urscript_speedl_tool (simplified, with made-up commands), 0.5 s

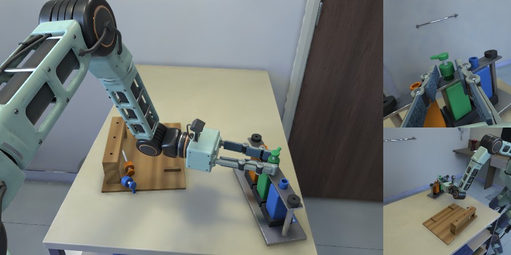R 184 493 572, 97 3 -25, -25 0 -97, 35. Base. Camera 623, 1 57 82, 100 -2 0

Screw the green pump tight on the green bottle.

speedl(in_tool([0.039, -0.001, -0.024, 0.06, -0.59, -0.30]), a=5)
rq_move(191)
set_base([0.000, 0.000, 0.000])
